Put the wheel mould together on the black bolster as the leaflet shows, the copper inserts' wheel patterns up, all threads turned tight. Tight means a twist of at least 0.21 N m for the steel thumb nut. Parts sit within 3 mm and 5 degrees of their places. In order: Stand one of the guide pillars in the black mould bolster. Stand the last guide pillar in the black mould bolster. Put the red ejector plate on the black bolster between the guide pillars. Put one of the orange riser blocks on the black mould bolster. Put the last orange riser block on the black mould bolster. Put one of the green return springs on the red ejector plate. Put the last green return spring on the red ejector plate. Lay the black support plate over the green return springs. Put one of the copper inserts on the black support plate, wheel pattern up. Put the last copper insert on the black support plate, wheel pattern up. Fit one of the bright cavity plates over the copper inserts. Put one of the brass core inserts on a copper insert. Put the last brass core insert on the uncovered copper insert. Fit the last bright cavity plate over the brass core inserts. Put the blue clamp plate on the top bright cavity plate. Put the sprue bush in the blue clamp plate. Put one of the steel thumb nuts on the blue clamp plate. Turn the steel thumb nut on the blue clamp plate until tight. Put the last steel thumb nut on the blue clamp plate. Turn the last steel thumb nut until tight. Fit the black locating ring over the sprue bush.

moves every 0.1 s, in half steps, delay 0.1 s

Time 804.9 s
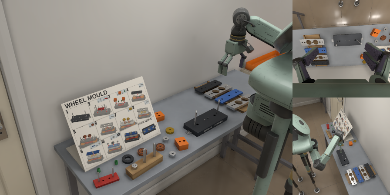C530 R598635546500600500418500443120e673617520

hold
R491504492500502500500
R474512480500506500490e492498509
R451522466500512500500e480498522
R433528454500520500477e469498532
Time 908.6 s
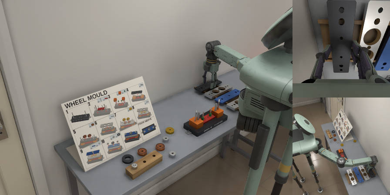C530 R598703646500600500564500423057e634648563

R487448440
R481448416
R481452403e567486465
R478458395e563488464
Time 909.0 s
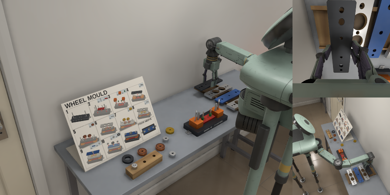C530 R595694631501600501564500423057e646643557

R477460390
R476462388
R477460390497502501500
R476462394
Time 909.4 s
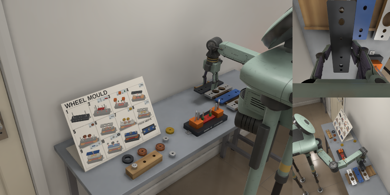C530 R591688611500600501563501423057e655641551

R476464394
R475462389
R476462392
R477464390
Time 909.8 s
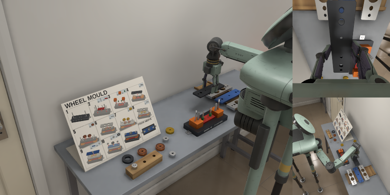C530 R585680586500600501563501422057e663635543

R478466395
R476468394
R478472395e505484489
R478484404e503490493
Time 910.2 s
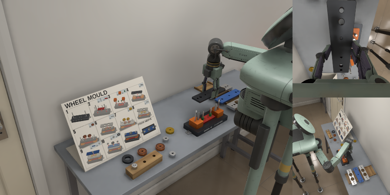C530 R580675564500600501563500422057e665630539

R482498420
R487514449
R494522473
R499516491
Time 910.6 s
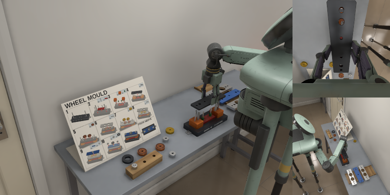C530 R577678552500600500563500422057e666630538

hold
hold
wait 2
R498498499
R498502499500502500500
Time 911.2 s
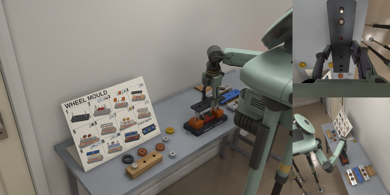C530 R577679552500600500563500422057e666630538

R500504500
R502502501
R500502500
R501502498
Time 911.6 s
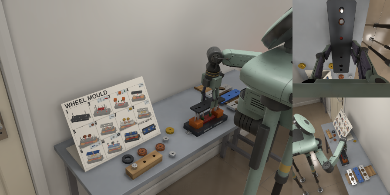C530 R577681552500600500562500422057e666631539

R500502500
hold
R500494500
hold
R500496500
R500508500
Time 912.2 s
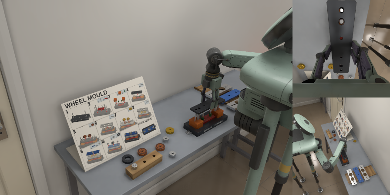C530 R577682552500600500562500422057e666631539

R500522500
R500530500
R500530500
R500528500
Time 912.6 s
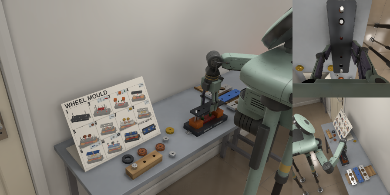C530 R577687552500600500562500422057e667634539

R500530500
R500524500
R500518500
R501512498
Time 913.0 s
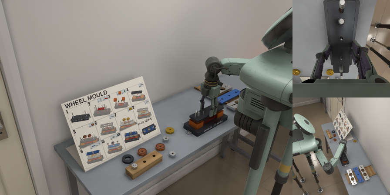C530 R577694552500600500562500422057e667637540

R500508500
hold
hold
hold
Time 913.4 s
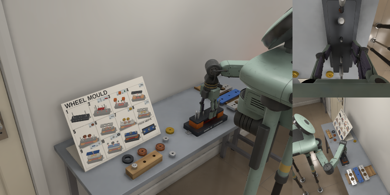C530 R577696552500600500562500422057e667637540

R500502500500500500510
R500502500500500500508
hold
hold
hold
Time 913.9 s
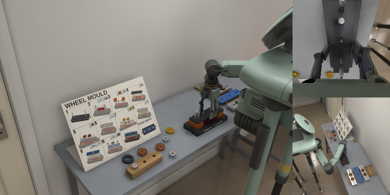C530 R577696552500600500562500422066e667637540

hold
R495480496500498500500
R488462488500494500500e491488507
R461458468500484500500
R435472448500476500496
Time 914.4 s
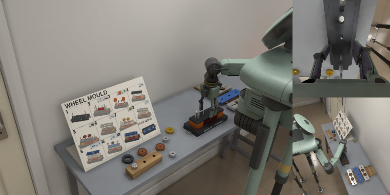C530 R576692551500600500564500423066e666636541

R417484434500470500500
R412496430500468500493
R414502431497464501500e395488557
R412506430497462501497e385494555
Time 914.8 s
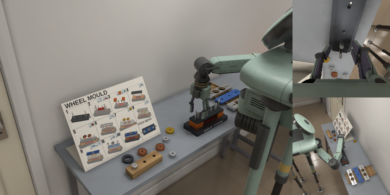C530 R561689539500600501578500437059e650630551

R412508430499462502500e380494547
R411508427499460502500
R412508430499462502500
R412510430499464502500
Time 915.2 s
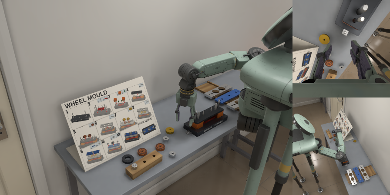C530 R540690522501600500593499464056e618627562

R412514430499464502500
R416516432499466502500e373504498
R426522440499472502500e388512493
R442528453499480502500e413516491
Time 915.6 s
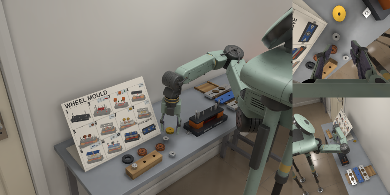C530 R523693508501600500599499488056e592627563

R459534469499486502500e440518494
R477532483499490502500e468520499
R492520494
hold
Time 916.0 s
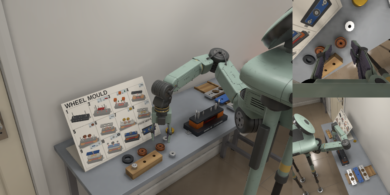C530 R515700502500600500600500498056e582630562

hold
hold
R501514503
R501528503
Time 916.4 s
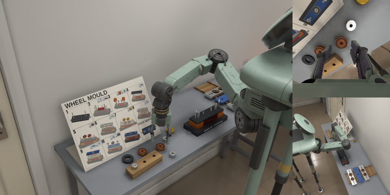C530 R515700502500600500600500498056e583631562

R501536503
R500536500
R500532500
R500524500
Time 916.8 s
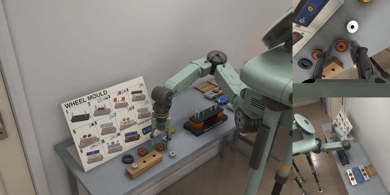C530 R515707502500600500600500498056e582634563

hold
R500504500
hold
R500500500502500501478
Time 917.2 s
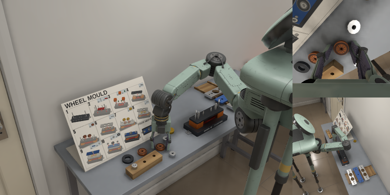C530 R515710503500600500600500498056e582635563

hold
hold
hold
hold
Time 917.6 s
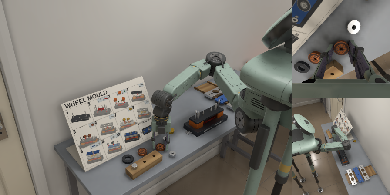C530 R515710503500600500600501498042e581634563

hold
hold
hold
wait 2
R502480501500504500500
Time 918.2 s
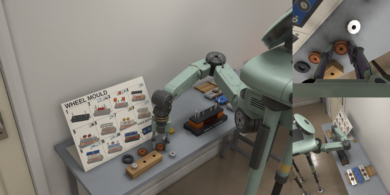C530 R515710503500600500600500498042e581634563

R507456505500508500500
R523432518500516500500
R542420535500522500500
R559422549500530500500
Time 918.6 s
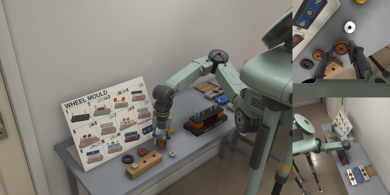C530 R518700505499600501599501490042e590628563

R570434556499534497500e610480503
R578444562499536497500
R579452564501536498500
R584454568501538498500
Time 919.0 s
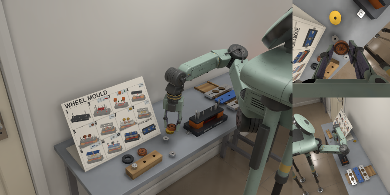C530 R533686517499600500594501466042e615624562

R583458566501538498500
R584458568501538498500e619502466
R584458568501538498500e612508461
R584460568500536500500e606514456
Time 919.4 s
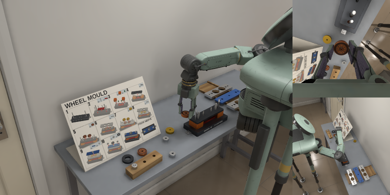C530 R548679529500600501584501445042e634623557

R584466568500534500500
R581486565501530498500
R574508560501526498500
R548540540501516498500
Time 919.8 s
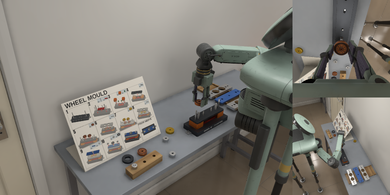C530 R565672542499600501568501427042e655627547

R519562517
R501564503
R498548499e503528508
R500524500e502520505
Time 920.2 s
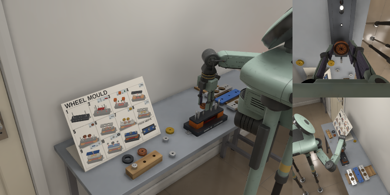C530 R571684547500600501563501422042e661634544

R500508500e501510503
Re500500500
hold
hold
R500502500
